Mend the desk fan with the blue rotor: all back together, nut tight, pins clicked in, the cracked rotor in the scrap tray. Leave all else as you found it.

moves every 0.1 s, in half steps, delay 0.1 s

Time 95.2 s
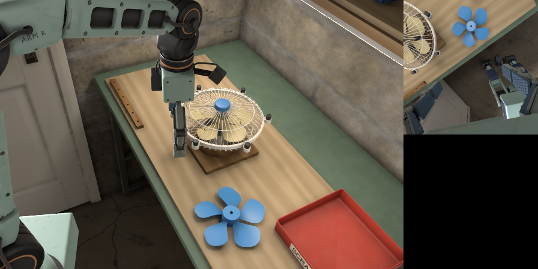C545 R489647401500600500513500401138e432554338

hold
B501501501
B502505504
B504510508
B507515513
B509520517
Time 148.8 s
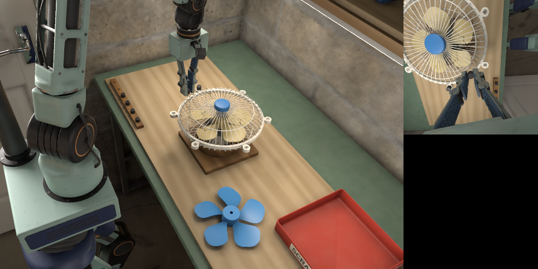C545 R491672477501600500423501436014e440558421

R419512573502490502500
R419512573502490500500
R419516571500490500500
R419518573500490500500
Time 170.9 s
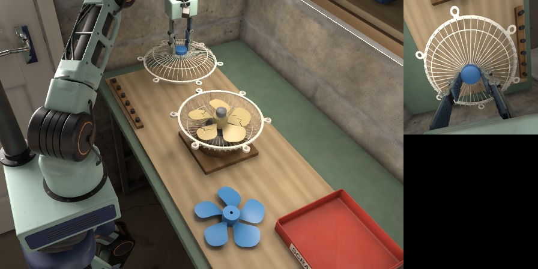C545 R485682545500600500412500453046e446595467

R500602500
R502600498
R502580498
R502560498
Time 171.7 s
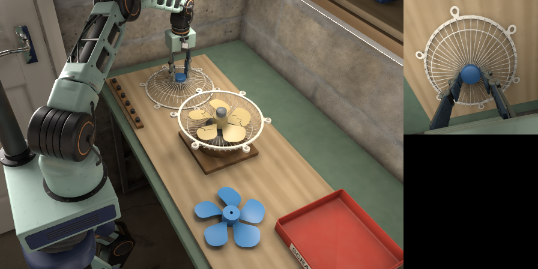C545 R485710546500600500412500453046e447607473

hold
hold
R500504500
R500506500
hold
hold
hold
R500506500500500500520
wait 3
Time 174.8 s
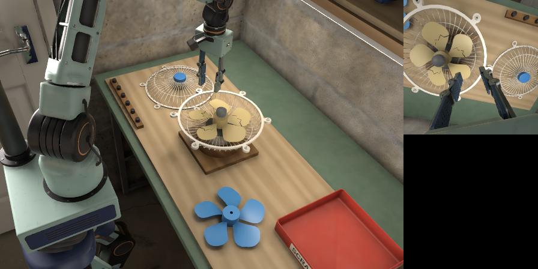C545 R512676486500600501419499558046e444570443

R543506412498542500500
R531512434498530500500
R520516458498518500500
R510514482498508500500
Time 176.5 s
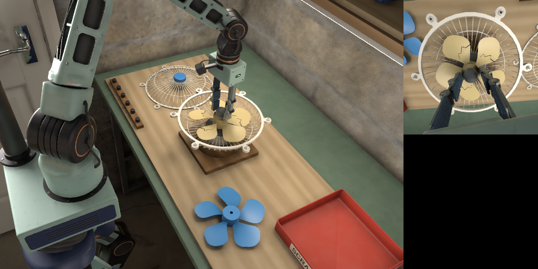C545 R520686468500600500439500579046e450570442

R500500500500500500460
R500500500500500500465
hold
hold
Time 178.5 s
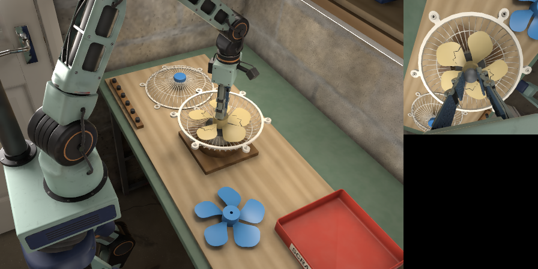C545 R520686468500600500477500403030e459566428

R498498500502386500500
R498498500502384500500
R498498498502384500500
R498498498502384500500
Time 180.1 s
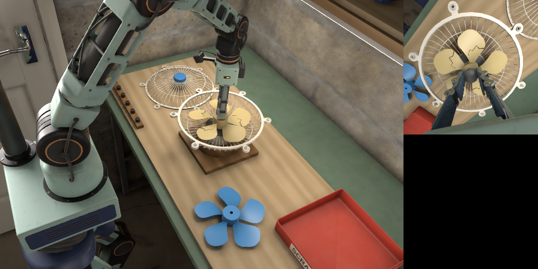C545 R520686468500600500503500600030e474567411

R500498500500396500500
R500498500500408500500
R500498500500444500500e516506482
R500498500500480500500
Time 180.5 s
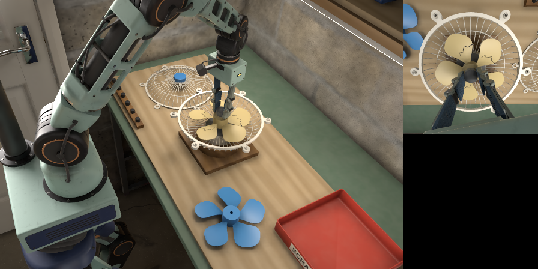C545 R520686468500600500429500570030e478569407

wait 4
R500496500
hold
hold
R500496500500508500516
R500496500500520500500
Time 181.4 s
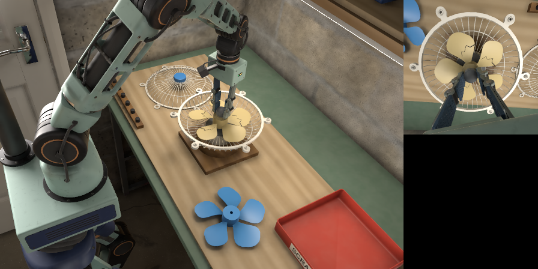C545 R520686468500600500426500567030e479569406

R500496500500550498500
R498500498500582500500
R498502500500602500500
R500500500500612500500
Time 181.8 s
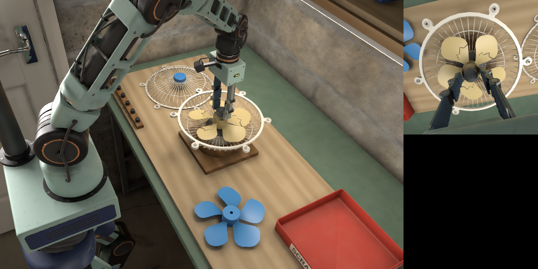C545 R520686468500600500455500589047e476568408

R500500500500616500500
R500500500500618500500
R500500500500616502500
R500500500500614502500
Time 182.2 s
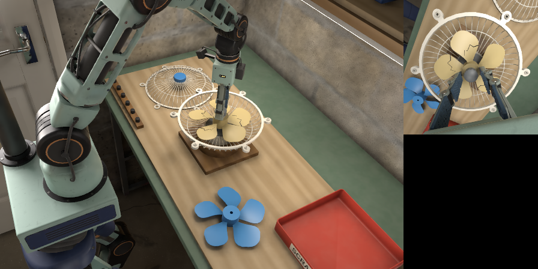C545 R520686468500600500538500593046e472566412

R500500500500616500500
R500500500500616500500
R500500500500616500500
R500500500500616500500
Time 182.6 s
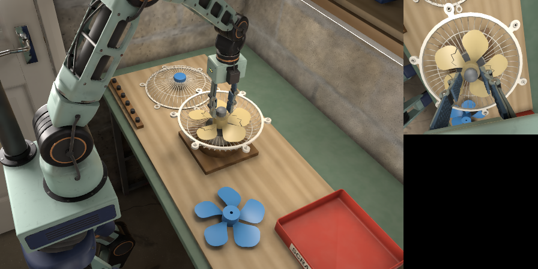C545 R520686468500600501595500532046e468566417

R498500500500616502500
R500500500500616502500
R502500500498616500500
R500500500498614500500
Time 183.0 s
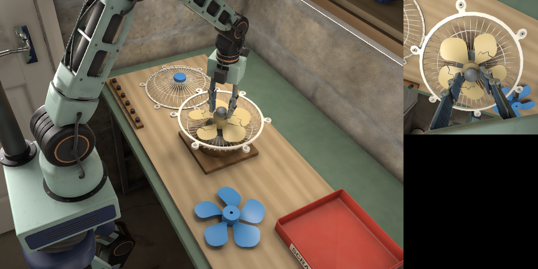C545 R520686468500600501585500448046e465565421

R498500500500614500500
R500500500500616500500
R500500500500616500500
R500500500500616500500
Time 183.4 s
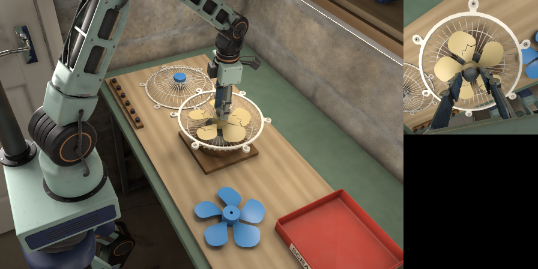C545 R520685468500600500515500401047e461565425

R500500500500616500500
R500502500500616500500
R500502500500616500500
R500500498500616500500
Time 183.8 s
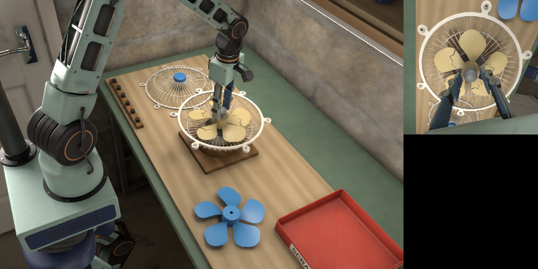C545 R520686468500600500435500424046e458566429

R500498500500616500500
R500500500500616500500
R500502500500616500500
R500502500500616500500
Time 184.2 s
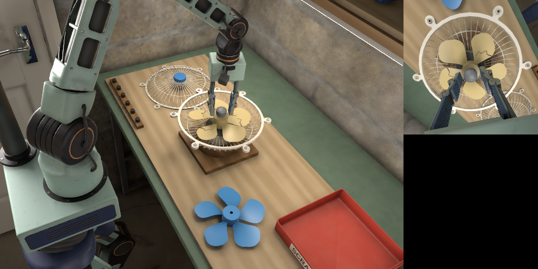C545 R520685468500600500400500500046e454567434

R498500500500606500500
R498500500500588500460
R500500500500558500460
R500500500500528500460
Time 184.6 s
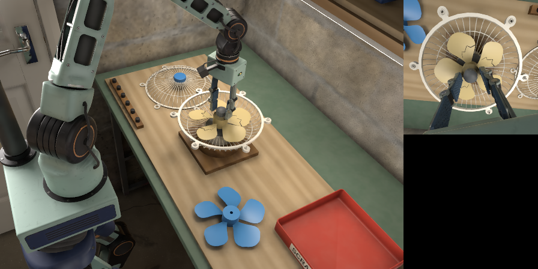C545 R520686468500600500429500571045e451569439

R500500500500510500465
R500500500
hold
hold
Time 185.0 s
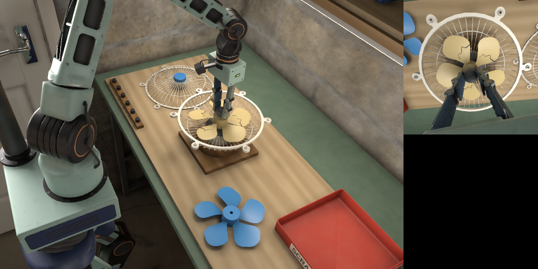C545 R520686468500600500439500579031e450569440

hold
hold
R500502500
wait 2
R500502500500462500500
R500502500500424500500
R500502500500400500500
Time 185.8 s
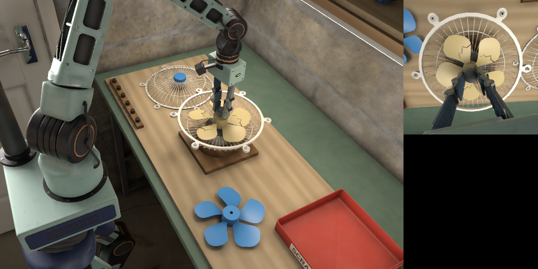C545 R520686468500600500437500577031e451569439

R500502500500386500500
R500502500500380500500
R500502500500382500500
R498502502500380500500
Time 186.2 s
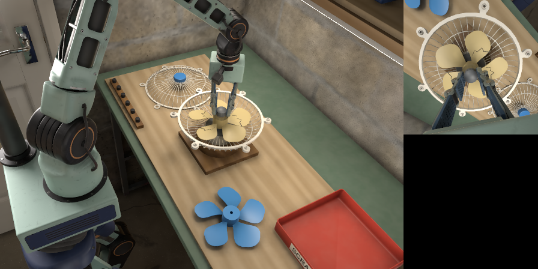C545 R520686468500600500400500500031e455567434

R498500500500382498500
R498500500500382500500
R498500500502380500500
R498500500502378500500
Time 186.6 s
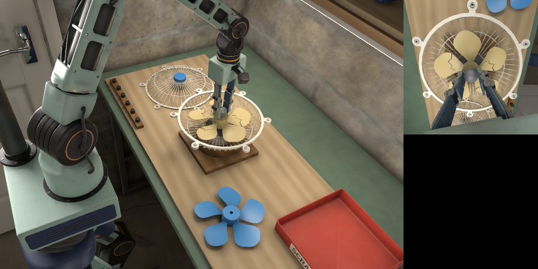C545 R520686468500600500436500423031e459566429

R498500500500382500500
R496500500502382500500
R496500498502382500500
R498500498500382500500
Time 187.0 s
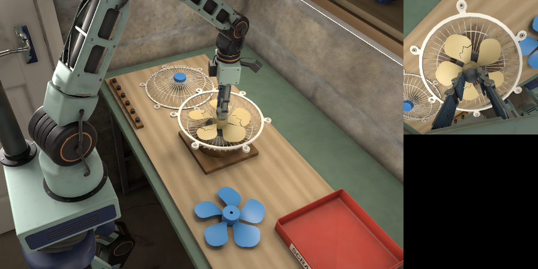C545 R520686468500600500520500402031e462565425

R498500498500380500500
R498500498500380500500
R498500498500382500500
R498500496500382500500
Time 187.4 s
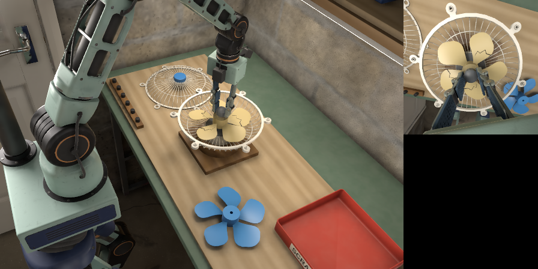C545 R520686468501600500589500454031e465565420

R498500496500380500500
R498500496500380500500
R500500496500380500500
R500500496500380500500
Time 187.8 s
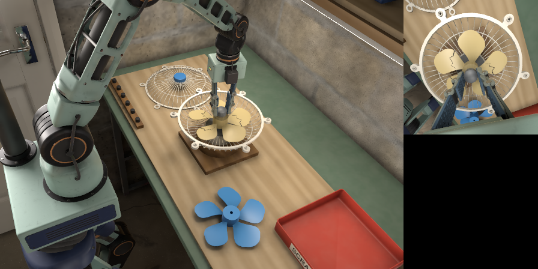C545 R520686468500600500592500539031e469566416

R500500496500380500500
R500500498500382498500
R500500498500382498500e514504484
R502500498500380500500
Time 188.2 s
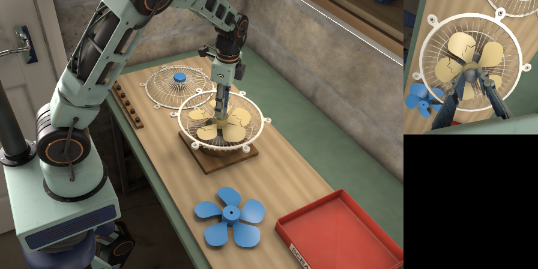C545 R520686468500600500527500596031e473567411

R502500498500382500500
R502500498500390500500
R500500498500408500500
R500500500500446500500e516508482
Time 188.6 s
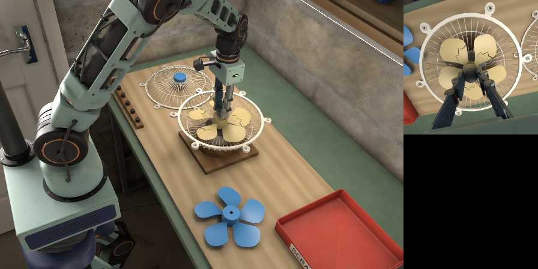C545 R520685468500600500444500583031e478569407

R500500500500480500500
hold
hold
R500500500500508500515
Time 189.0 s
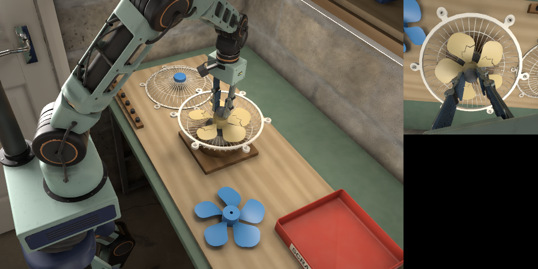C545 R520685468500600500426500567031e480570404

R500500500500522500500
R500500500500552500500
R500500500500582500500
R500500500500602500500
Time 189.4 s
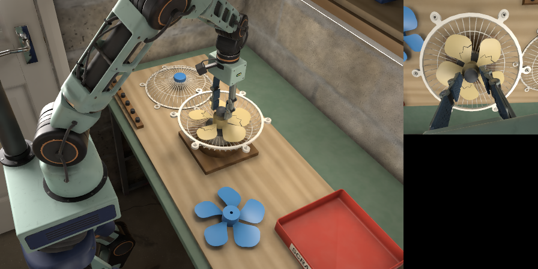C545 R520685468500600500440500580046e479569406

R500500500500612500500
R500500500500616500500
R500500500500616500500
R500500502500618500500
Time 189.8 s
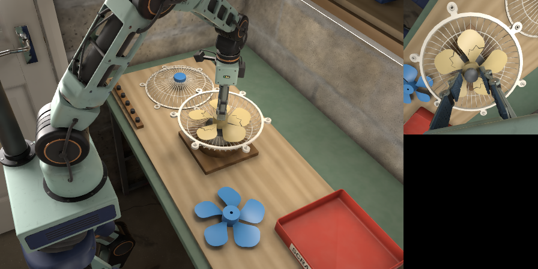C545 R520686468500600500516500599046e474567410

R498500502500616500500
R500500500500614500500
R500500500500616500500
R500500500500616500500
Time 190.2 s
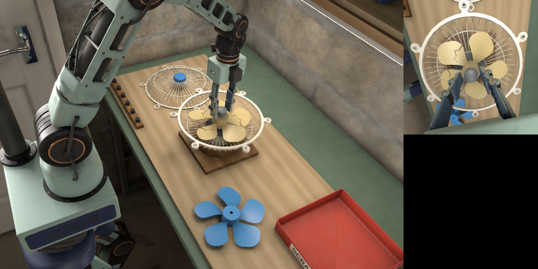C545 R520686468500600500586500551046e470566415

R500500500500616502500
R500500500500616502500
R500500500500616500500
R500500500500614500500
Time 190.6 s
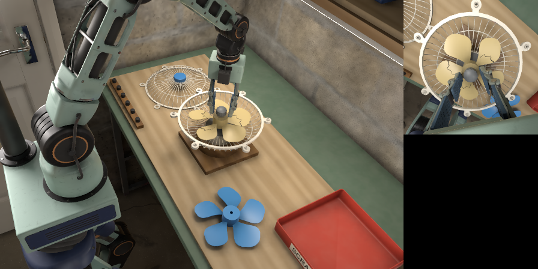C545 R520686468500600500594500467046e466565419

R500500500500616500500
R500500500500616500500
R500500500500616500500
R500500500500616502500
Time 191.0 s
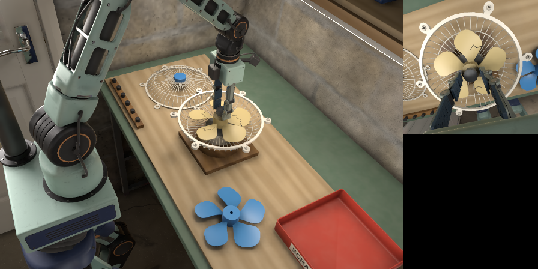C545 R520686468500600500536500407046e463565423

R500500500500614502500
R500500500500616500500
R500500500498618500500
R498502500500616500500
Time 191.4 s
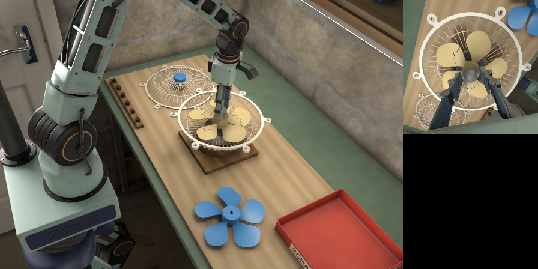C545 R520685468500600500453500412046e459565427

R500502500500616500500
R500500500500614500500
R500500500500616502500
R500500500500616502500
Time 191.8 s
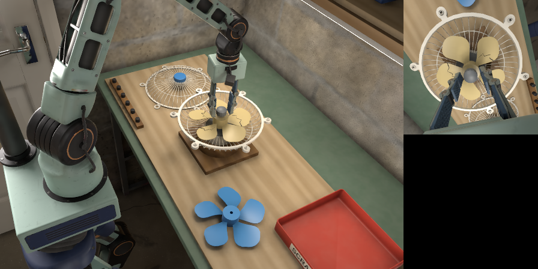C545 R520686468500600500402500479046e456566432

R500500500500614500500
R500500500498604500500
R500500500498588500460
R500500500500558500460
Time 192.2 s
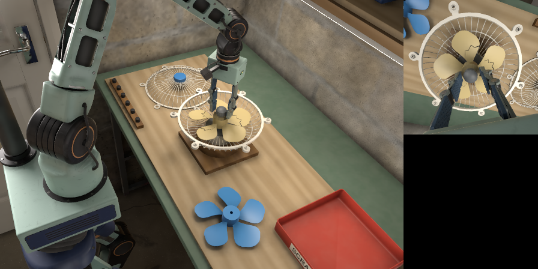C545 R520685468500600500419500559046e452568437

R500500500500528500460
R500500500500510500462
hold
hold
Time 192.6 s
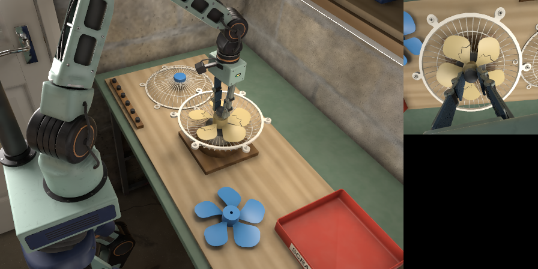C545 R520685468500600500439500579031e451569439

hold
hold
R500500500500462500500
R500500500500424500500
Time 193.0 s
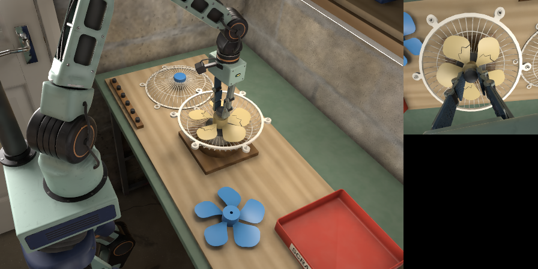C545 R520685468500600500439500579031e451569439

R500500500500400500500
R500500500500386498500
R500500500502382498500
R500500500502380500500
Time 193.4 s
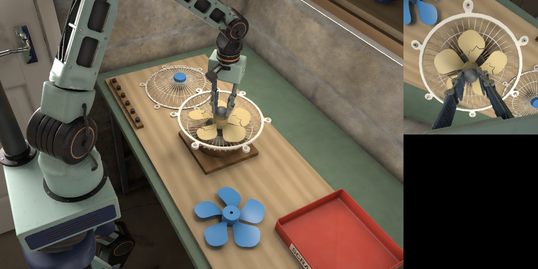C545 R520685468500600500403500522031e454567435

R498500500500382500500
R498500500500382498500
R498500500502380500500
R498500500502382500500
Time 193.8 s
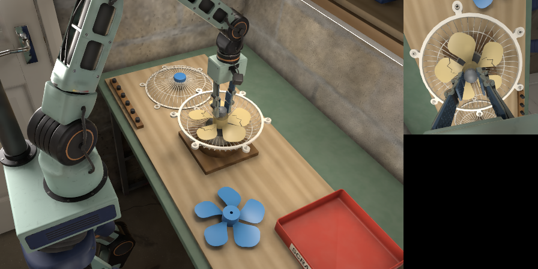C545 R520685468500600499421500438031e458566430

R498500500502382500500
R498500500502380500500
R496500498502382500500
R496500498502380500500
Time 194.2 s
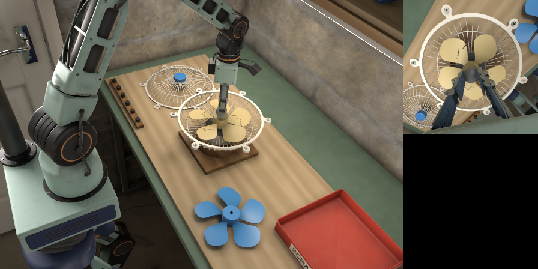C545 R520685468500600500498500400031e462565425

R498500498500380500500
R498500498500380502500
R498500498500382502500
R498500496500382500500
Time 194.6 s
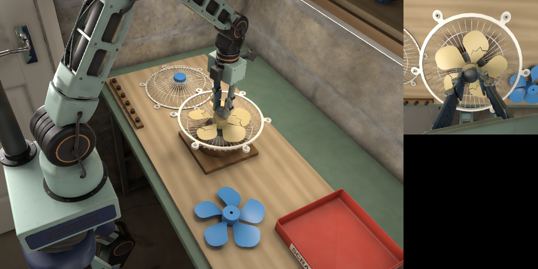C545 R520685468500600500577500436031e465565421

R498500496500382500500
R498500496498382500500
R500500496498382500500
R500500496500380500500
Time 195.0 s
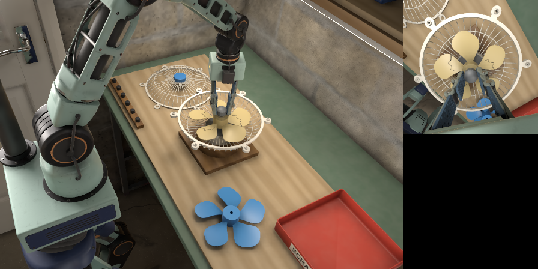C545 R520685468500600500598500518031e469566416

R500500496500382500500
R500500496500380500500
R500498498500382498500
R500496498500382498500
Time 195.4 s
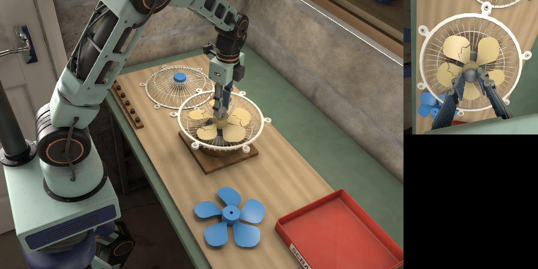C545 R520685468500600500547500588031e473567412

R500496498500382500500
R502494498500382500500
R502492498500390500500
R500492498500408500500
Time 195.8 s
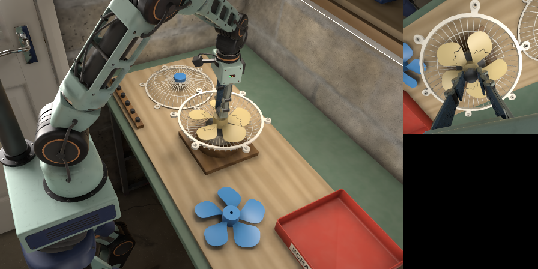C545 R520685468500600500462500593031e477569407

R500492500500444500500
hold
hold
hold
